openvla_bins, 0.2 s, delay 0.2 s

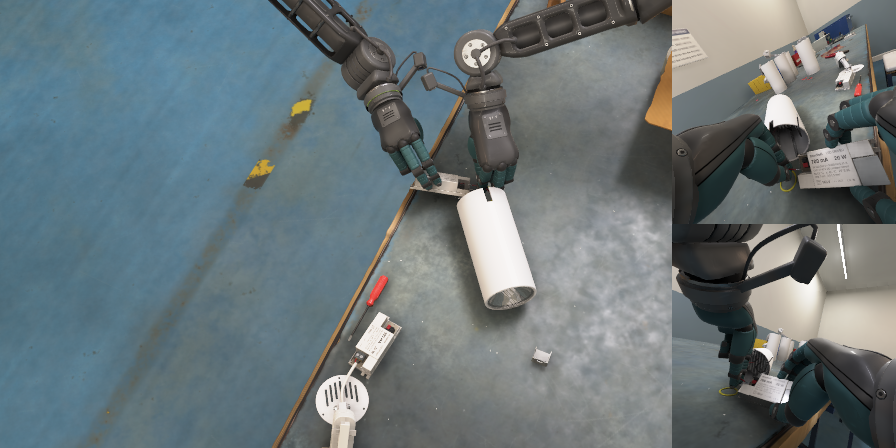R 156 -79 1546, 50 83 27, -8 35 -93, 34, tips 16 22 124, 24 71 125, 7 71 125, -10 43 56. L 241 -58 1536, 3 69 72, -26 -70 67, 0, tips 12 -40 125, 18 -47 124, 7 -44 68, -10 -42 60. Base. Camera 1352, -8 -49 -87

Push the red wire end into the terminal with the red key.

128 128 128 128 128 128 51 128 128 128 128 128 128 128 128 128 128 128 128 128 130 128 131 114 131 0 128 128 128 128 128 128 128 128 128 128 128 128 128 128 128
